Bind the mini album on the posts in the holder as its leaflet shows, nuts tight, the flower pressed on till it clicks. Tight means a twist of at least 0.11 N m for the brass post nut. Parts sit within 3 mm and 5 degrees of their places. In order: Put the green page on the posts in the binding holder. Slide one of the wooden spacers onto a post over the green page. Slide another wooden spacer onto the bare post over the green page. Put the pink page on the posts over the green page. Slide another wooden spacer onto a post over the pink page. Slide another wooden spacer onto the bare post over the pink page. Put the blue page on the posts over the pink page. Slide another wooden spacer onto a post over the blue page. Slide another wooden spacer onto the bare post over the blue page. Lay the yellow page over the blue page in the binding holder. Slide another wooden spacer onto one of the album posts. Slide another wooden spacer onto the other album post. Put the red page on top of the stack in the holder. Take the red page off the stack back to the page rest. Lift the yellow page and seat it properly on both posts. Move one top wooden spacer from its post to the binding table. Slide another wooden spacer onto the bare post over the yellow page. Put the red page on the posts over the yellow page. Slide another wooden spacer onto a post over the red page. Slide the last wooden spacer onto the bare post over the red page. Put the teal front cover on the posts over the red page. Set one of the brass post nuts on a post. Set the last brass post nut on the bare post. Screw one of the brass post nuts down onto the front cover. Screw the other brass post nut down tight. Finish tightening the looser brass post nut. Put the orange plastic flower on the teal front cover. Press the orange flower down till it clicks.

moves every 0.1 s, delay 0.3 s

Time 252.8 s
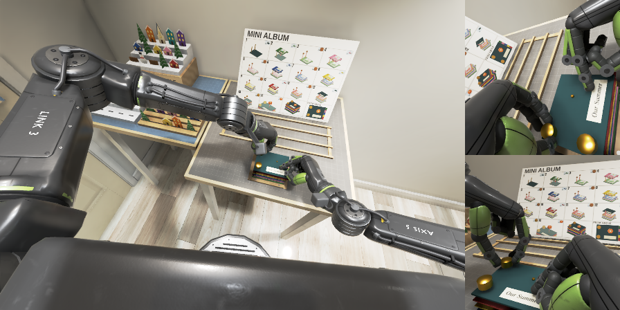C557 R539623318438565543523462590000t521544580i518542622m506544574r490540566l478539560e628580243 L522622331499600499412498452014t516468624i523437625m506439624r490457556l478458551e429547317 E505557

Ri499499499 L500499502500529499500e500542500
L500499501500531499500e507543499
L500499500500538500500e520539499
L500500500500545500500
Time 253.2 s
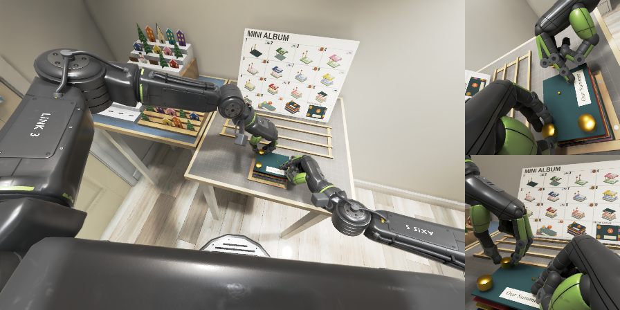C557 R539623318438565543523462590000t521544580i518542622m506544574r490540566l478539560e628580243 L522621331499600500400499498014t517468624i524438625m506440624r490457556l478458551e428552317 E505557

Ri499498500 L500500500499551500500
L500500499500554500500t498492498i499507498
Ri499498499 L500500498500555500500t499497499i499503499
L499500498500553500500t500501500i500499500m500499500e558491493
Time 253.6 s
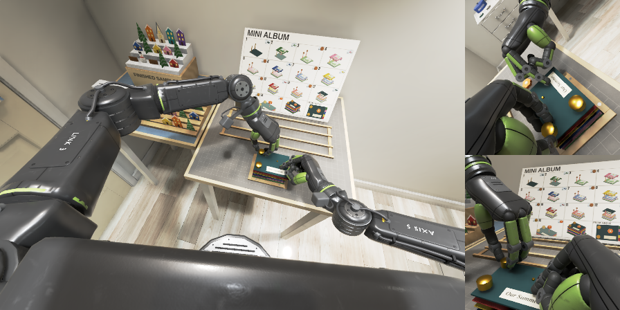C557 R539623318438565543523462590000t521544580i518542622m506544574r490540566l478539560e628580243 L523621331499600500410499544013t517466624i524437625m506440624r490457556l478458551e436567317 E505557

Ri499499499 L499499499500518500500t501503500i500497500m500497500
L498499500500474501500t501503500i500496500m500496500
L496500500500451500500e447505506
L497499500500446499500t500502500i500499500m500497500r500501502l500501501
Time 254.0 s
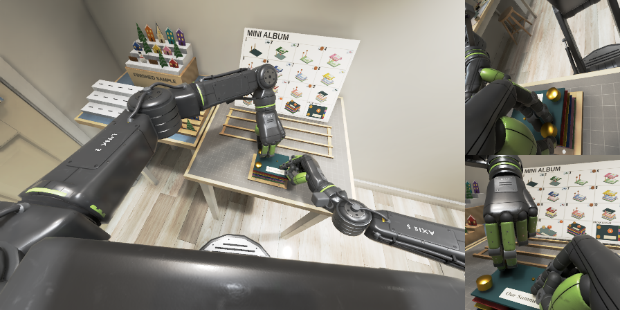C557 R539623318438565543523462590000t521544580i518541622m506544574r490540566l478539560e628580243 L523621331501600500479500598014t516467624i524436625m506440624r490457556l478458551e459566316 E505557

L499498500500446499500t499502500i500501500l500500503
L500497500500447499500i500501500e456490498
Ri499500500 L501497499500454499500r500500502l500500502e469471500
L500498499500463498500e481459501
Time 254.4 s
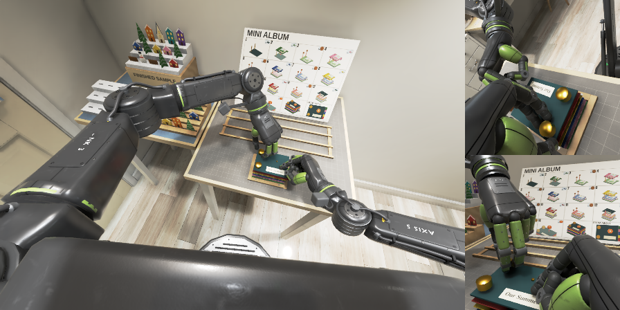C557 R539623318438565543523462590000t521544580i518541621m506544574r490540566l478539560e628580243 L522621331499600500429499570021t517470624i524432625m506435625r490458556l478458551e442567317 E505557

L499498499500468499500t500501500r500502503l500500501
L499498499500470499500r500502503l501502503
L499498498500471499500t499501501m501499501r500502503l501502503
L499499498500471500500r500500502l501501503
